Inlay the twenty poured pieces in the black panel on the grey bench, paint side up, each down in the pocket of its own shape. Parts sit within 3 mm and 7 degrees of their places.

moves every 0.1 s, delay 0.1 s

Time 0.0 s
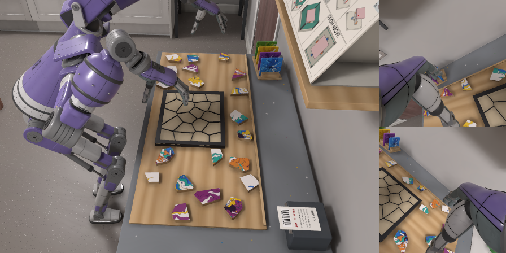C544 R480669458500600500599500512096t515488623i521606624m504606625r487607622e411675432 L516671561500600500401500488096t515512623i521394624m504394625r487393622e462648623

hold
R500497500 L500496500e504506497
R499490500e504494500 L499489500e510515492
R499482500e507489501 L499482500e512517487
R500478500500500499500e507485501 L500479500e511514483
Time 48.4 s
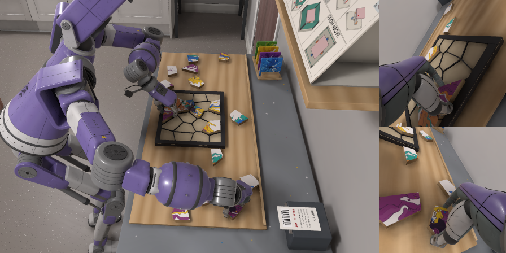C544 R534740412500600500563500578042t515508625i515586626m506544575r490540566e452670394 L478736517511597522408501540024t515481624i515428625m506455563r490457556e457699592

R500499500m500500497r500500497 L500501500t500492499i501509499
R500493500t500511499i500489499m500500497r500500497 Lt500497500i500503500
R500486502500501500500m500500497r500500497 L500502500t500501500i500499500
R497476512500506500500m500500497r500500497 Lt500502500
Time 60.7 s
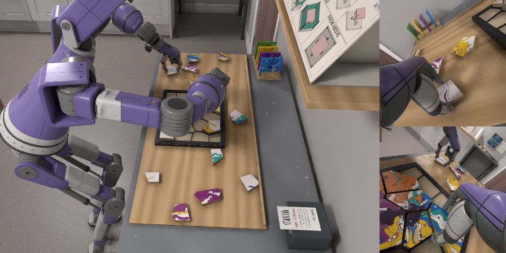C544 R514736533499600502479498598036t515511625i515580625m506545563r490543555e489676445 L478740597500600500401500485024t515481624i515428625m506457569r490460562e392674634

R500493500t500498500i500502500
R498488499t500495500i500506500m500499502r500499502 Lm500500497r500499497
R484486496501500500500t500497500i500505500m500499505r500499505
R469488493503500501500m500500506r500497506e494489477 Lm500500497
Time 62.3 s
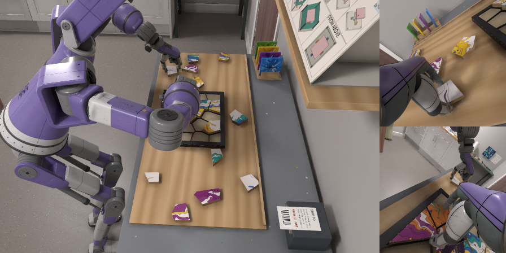C544 R485733527498599511479489597044t515506625i515586625m506544574r490540566e483671427 L478740597500600500401500485025t515481624i515428625m506455562r490457556e392674634

R502497501
R501493500
R500487500
R499482500
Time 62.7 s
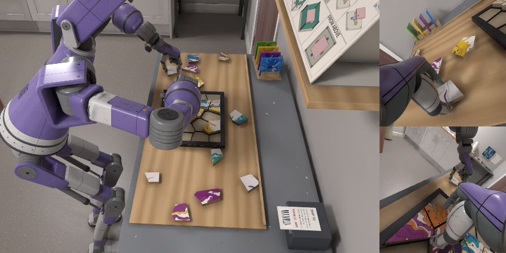C544 R485732527498599511479489597044t515506625i515586625m506544574r490540566e483671427 L478740597500600500401500485025t515481624i515428625m506455562r490457556e392674634

R499487500
hold
hold
hold
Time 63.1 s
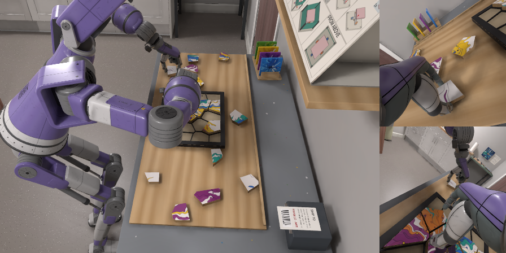C544 R485727527498599511479489597044t515506625i515586625m506544574r490540566e483669427 L478740597500600500401500485025t515481624i515428625m506455562r490457556e392674634

R499500495t500503500i500497500 L500493500
R498500490 L500485498
R496500481500501500500t500503500i500497500 L502476487500505500500
R494501472499502500500i500497500e485497475 L503472474500512500500
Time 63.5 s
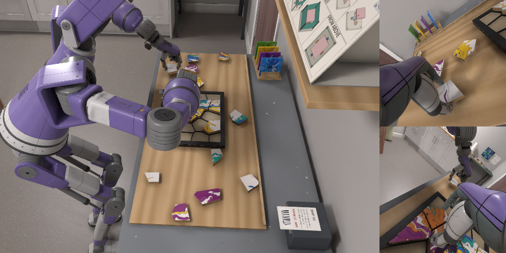C544 R485727524498599511479489597040t515509625i515584625m506544574r490540566e482669425 L478736597500600500401501486025t515481624i515428625m506455562r490457556e392673634

R493502462498503500500t500506500i500493500m500500498r500500498e478496467 L505479457500520500500
R491501455498503500500t500499500i500499500m500499500r500501500 L507489445500526500500
R490501451498503500500t500500499i500502500r500500501 L508497438500529500500e542499496
R490502451498503500500t500498500m500500501r500500501 L508499437500529500500e548498492
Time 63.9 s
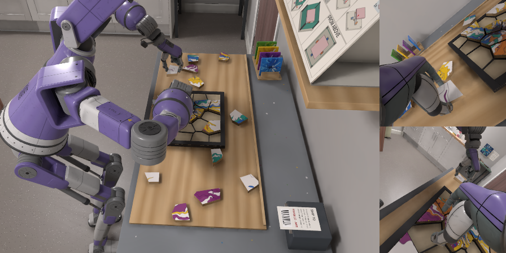C544 R481727505499600509484491598037t515510625i515581625m506543574r490541566e469668407 L481728574501600500402501522024t515481624i515428625m506455562r490457556e404673634

R490502451498503500500 L508500438499529500500
R490502452498502500500 L508501439499529500500
R490501451497503500500 L508500437499530500500
R490502452497503500500 L507500439500529500500
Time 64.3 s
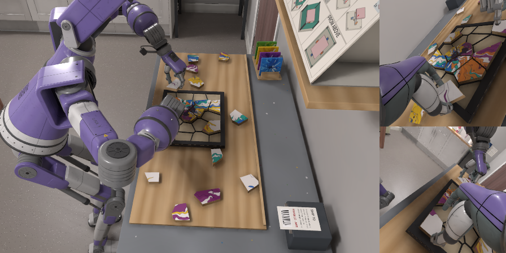C544 R477728484500600506488494599038t515510625i515583625m506544574r490540566e450671392 L485729548501600500421501561024t515481624i515428625m506455562r490457556e427673627

R490502452498503500500 L507500439499528500500e551499469
R490502452498503501500 L508499439499528500500e550497464
R490502451497503501500 L508499438499529499500e548498459
R490502452497503500500 L508500439499529499500
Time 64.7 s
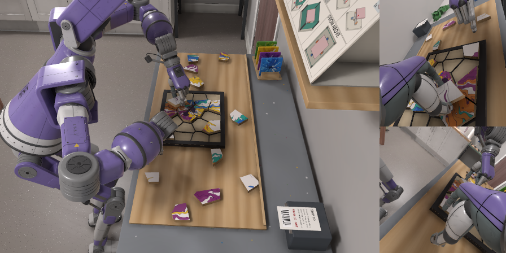C544 R473729466500600504492496600038t515510625i515583625m506544574r490540566e433672386 L488728525500600499448501585024t515481624i515428625m506455562r490457556e443673617

R490502452498503500500e453505496 L508500438499529500500
R491504453498503500500e458505499 L508501438500529500500
R493509461498502500500e469505501 L507503443500527499500
R494513472498501501500 L506506453499522499500
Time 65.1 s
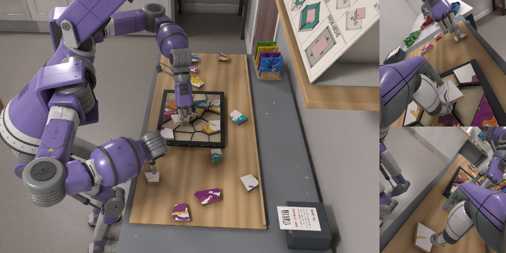C544 R469730446501600502497498600038t515510625i515583625m506544574r490540566e413674383 L491729499500600499487501599024t515480624i515428625m506455562r490457556e461675595

R497514484 L503511470499514500500
R499511495499501500500 L502512487499506500500
R500506500 L501509497
hold
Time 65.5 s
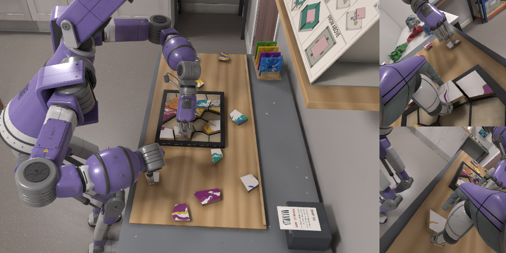C544 R468735440500600500498500600038t515510625i515583625m506544574r490540566e408674384 L493733488499600498505502600024t515480624i515428625m506455562r490457556e467680580

L500501501500500499500
hold
R500501500t500503500i500497500
R500506500t500509500i500492500 L500502501
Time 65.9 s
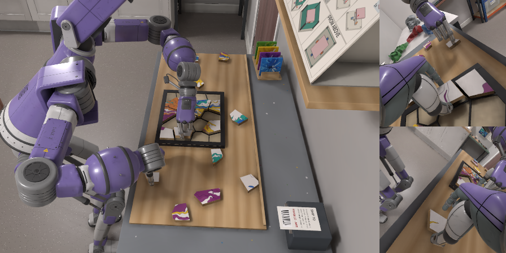C544 R468735440500600500498500600038t515510625i515583625m506544574r490540566e408674384 L493733488500600498505502600024t515480624i515428625m506455562r490457556e467681580

R500510500t500504500i500495500 L500504501500500501500
R500511501t500505500i500495500m500500499r500500499 L500505500
R500509501t500500499m500500501r499500500 L500505500
R500505500t500503500i500495500m500500501r499500500 L500504500
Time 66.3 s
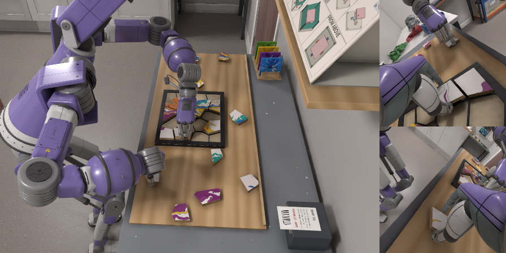C544 R468739441500600500498500600029t515516625i515576625m506544574r490540566e409674384 L493735488499600498505502600024t515480624i515428625m506455562r490457556e467682580

Rt500504500i500495500m500500501r500500501 L500504500
Rr501500500 L500502500
Rt500501500i500499500
Rt500504499i500495499m500500499r500500499
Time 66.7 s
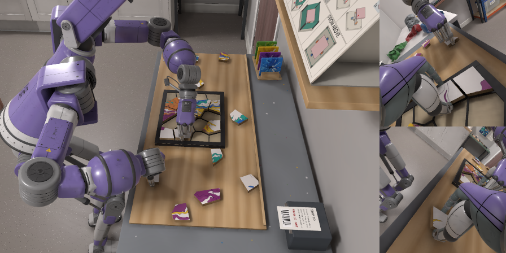C544 R468740440500600500498500600023t515519624i515572625m506543575r490540566e409674384 L493736489499600498505502600024t515480624i515428625m506455562r490457556e467683580

Rt501508498i501490498m500500497r500500497
R500499500t501511498i502488497 Lt500492499i501508499
R500494500m500500497r500500497 L500501500t500497500i500503500
R501487501t500511498i501489498m500500497r500500497 Lt500501500i500499500
R507478506500506500500t501512498m500500497 Lt500501500i500499500
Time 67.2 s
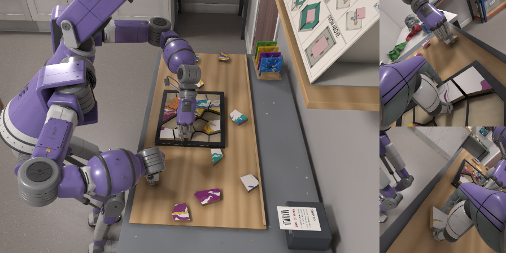C544 R468737441500600500498500600022t515520624i516570625m506544571r490540562e409674384 L493736489499600498505502600026t515482624i515427625m506455562r490457556e467683580

R515472513500513500500m500500497r500500497 L500499500t500502500i500498500
R527479522500523500500m500500497r500500497e515500499 L500493500t500502500i500498500
R537489530500531500500e526499501 L503487502500499500500t500505500i500494500m500501502r500501502
R541496534500535500500t501511498m500500497r500501497 L517484509500494500500t500510500i500489500m500501505r500501505e500488504
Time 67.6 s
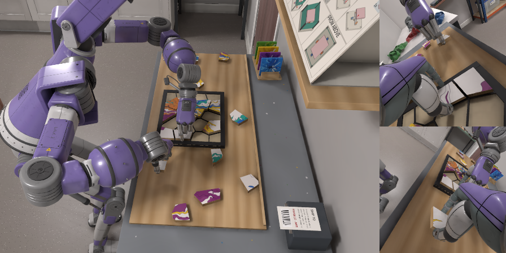C544 R479729449500600499528501596021t515521624i515570625m506544567r490540559e415673383 L493734489499600498505502600030t515484624i515424625m506455563r490457556e467681581

R541498535501535500500 L532485517500487500500t500515500i500484500m500501506r500503506e499486507
R541500535501535499500m500500497 L544490523500482500500t500516500i500484500m500500506r500502506e498490508
R540501534501535499500m500501498r500501499 L550497526501479500500m500500506r500501505e498495506
R542500535500536498500 L555498528501477499500m500500505r500500504e500497501
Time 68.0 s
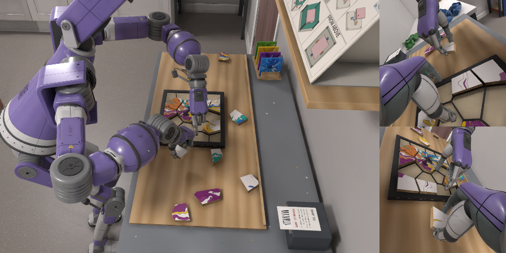C544 R493729462499600500566501575021t515521624i515570625m506544564r490541557e429672385 L507730496499600498485502599054t514500625i514406625m506456569r490460563e467678583

R543500536500537498500 L557500529501477499500e501496498
R544500537500538498500e571496537 L557500530500477500500m500500502e503496493
R543501536500537498500e569495547 L556501529501477500500
R540503533500534498500e560497550 L553504527501478499500
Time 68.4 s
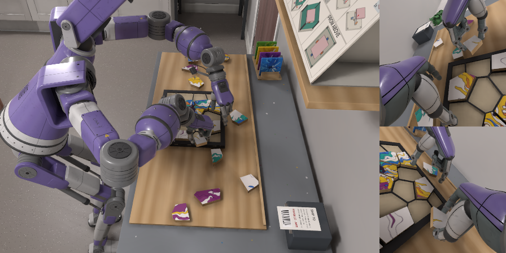C544 R511728477500600501595500531022t515521624i515570625m506545563r490542556e456671396 L530729509499600499453501589058t514503624i514404625m506456574r490460566e467676582

R534507528499529499500e548505549 L546509523501480499500
R522510518499519499500e530506535 L530513515501487499500
R510513508500509499500 L514515506
R503510501500503499500 L504512501500498499500
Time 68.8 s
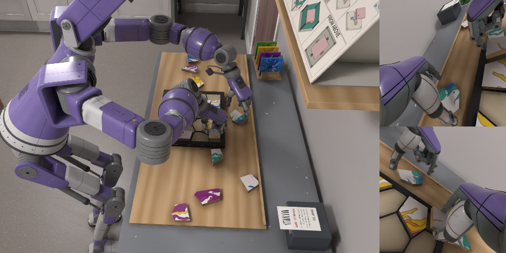C544 R523732487501600500600499496022t515521624i515570625m506545563r490542556e476671415 L547734517499600500434500575058t514503624i514404625m506456574r490460566e469677575

hold
L500501500500500500500
hold
hold
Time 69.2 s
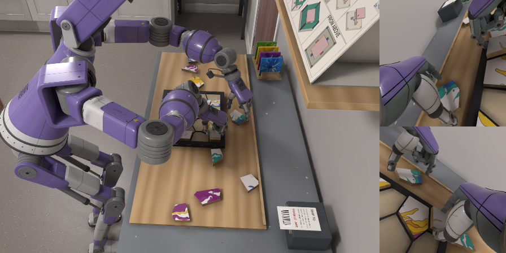C544 R523733487502600500600498495022t515521624i515570625m506545563r490542556e477672416 L547735517500600500433500575058t514503624i514404625m506456574r490460566e469679574

R500502500 L500505500t501498500i501501500
R500504500500501500500 L499510501t501493500i501507500
R500506500 L500512501t500488500i500511500
R500505500 L500509500t500496500i500504500
